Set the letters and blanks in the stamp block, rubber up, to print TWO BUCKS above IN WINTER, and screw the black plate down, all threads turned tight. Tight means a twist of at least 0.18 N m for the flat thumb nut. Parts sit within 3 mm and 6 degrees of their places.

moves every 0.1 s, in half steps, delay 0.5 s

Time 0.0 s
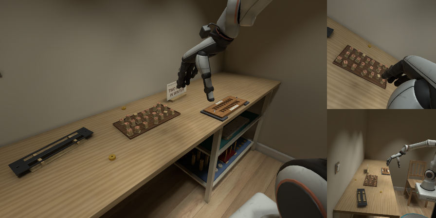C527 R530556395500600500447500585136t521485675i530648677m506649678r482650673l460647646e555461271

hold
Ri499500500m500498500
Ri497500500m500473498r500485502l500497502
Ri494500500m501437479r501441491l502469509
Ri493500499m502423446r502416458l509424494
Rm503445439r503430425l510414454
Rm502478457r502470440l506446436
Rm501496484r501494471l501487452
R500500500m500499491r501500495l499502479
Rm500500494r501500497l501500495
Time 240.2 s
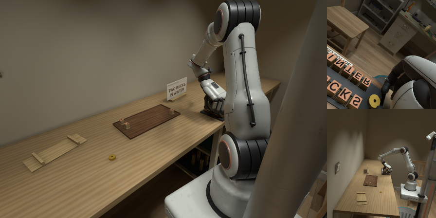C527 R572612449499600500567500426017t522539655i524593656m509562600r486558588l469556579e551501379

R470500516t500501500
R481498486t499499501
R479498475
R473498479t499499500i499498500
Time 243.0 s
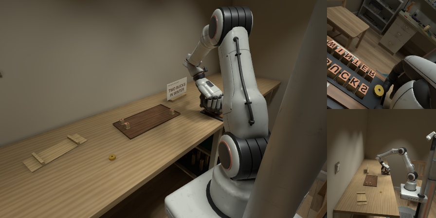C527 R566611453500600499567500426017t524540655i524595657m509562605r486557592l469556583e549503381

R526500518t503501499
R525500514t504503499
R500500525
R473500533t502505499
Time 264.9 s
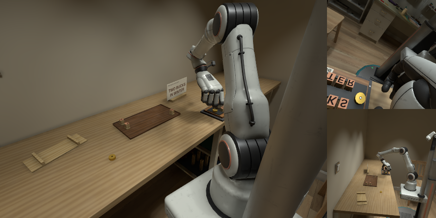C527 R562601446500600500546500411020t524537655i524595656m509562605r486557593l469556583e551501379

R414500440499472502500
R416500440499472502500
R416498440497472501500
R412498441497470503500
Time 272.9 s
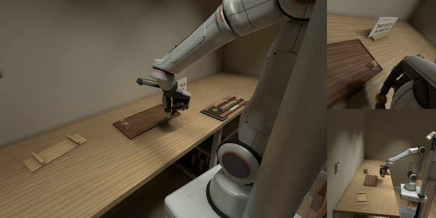C527 R513602425499600498541502591008t524547654i525588656m509564589r486561579l469559572e561487323

R551496537504482499500
R546498533503482499500
R543498530503484499500
R545498531503484499500t502509497
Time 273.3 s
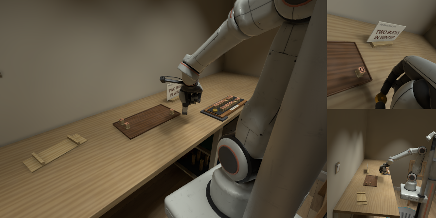C527 R530602438499600498517502599008t524547654i525588656m509564589r486561579l469559572e558488319

R544498528502484501500
R542498528502484501500
R542498528503484499500
R544498528503482499500
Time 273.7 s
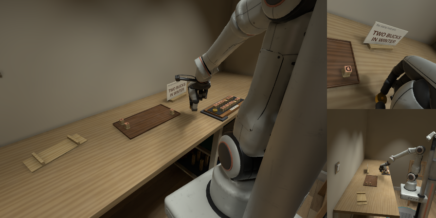C527 R540602446500600499502501600008t524547654i525588656m509564589r486561579l469559572e555487323

R551500533500478500500
R558500537500476500500
R563498539502474501500
R574498544502470501500
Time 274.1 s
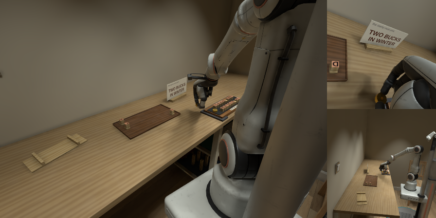C527 R550602453500600500490500599008t525547654i525587656m509564589r486561579l469559572e554487330

R585498550501468498500
R587500550501466498500
R587500550500466500500
R585500550500466500500
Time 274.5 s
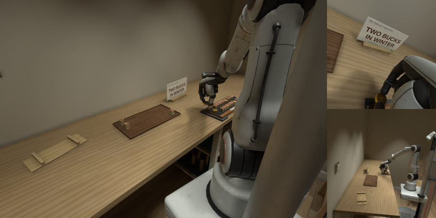C527 R562602460500600499473500596008t525547654i525587656m509564589r486561579l469559572e556487340

R585500550502466501500
R585500550502468501500
R583498551500468500500
R575498548501470498500
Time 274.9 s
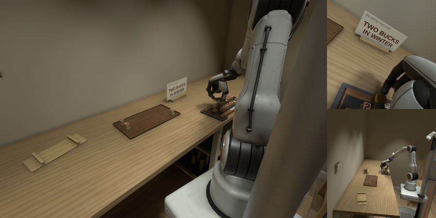C527 R580602471500600500450500586008t525547654i525587656m509564589r486561579l469559572e564491357

R566500544501474498500
R555502538500478500500
R546506533500482500500
R541508530501484498500
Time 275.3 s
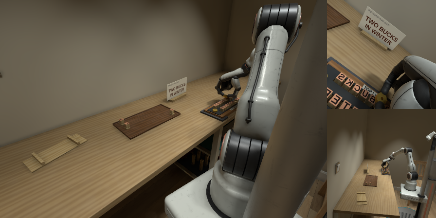C527 R599602483499600500429499570008t525547654i525587656m509564589r486561579l469559572e578502375

R540508527501484498500
R533510523501486498500
R524508518500490500500
R513502510
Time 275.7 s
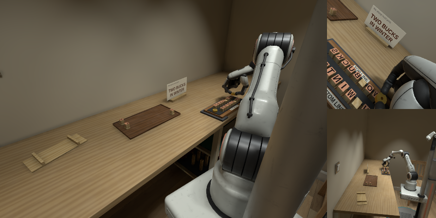C527 R613603492499600499416499555008t525547654i525587656m509564589r486561579l469559572e590520390

hold
hold
hold
hold
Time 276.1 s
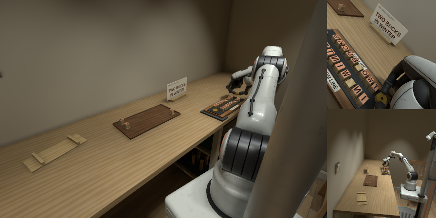C527 R622605498499600500410499544008t525547654i525587656m509564589r486561579l469559572e599546402

hold
R497498497
R495498494
hold
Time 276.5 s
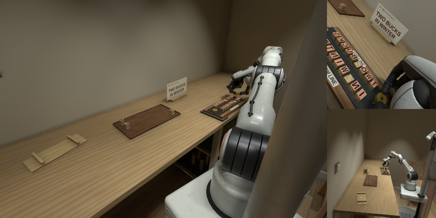C527 R622606499499600499410500544008t525547654i525587656m509564589r486561579l469559572e599549402

hold
hold
R501504498
R501512498
R501516498
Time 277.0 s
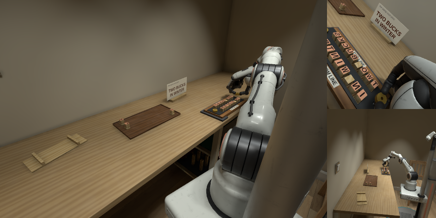C527 R622606499499600499410500544008t525547654i525587656m509564589r486561579l469559572e599547402

R501514498
R499510497
R499508497
R498506499
R500506500503502499500
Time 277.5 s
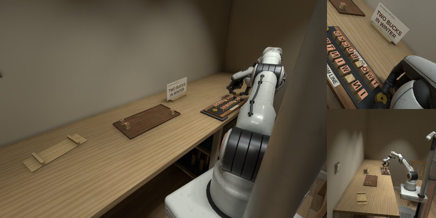C527 R622607499499600499410500544008t525547654i525587656m509564589r486561579l469559572e599547402

R501502498503514499500
R501500498500526500500
R501500498500532500500t499510496i502490495
R501500496502534501500
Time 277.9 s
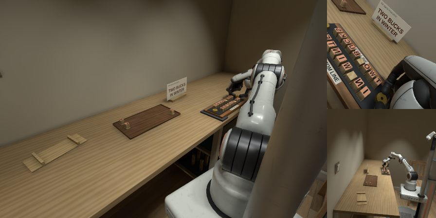C527 R622610499499600499410500544008t525547654i525587656m509564589r486561579l469559572e599547402

R499498496503534499500
R501498498501532498500
R501498498501518498500
hold
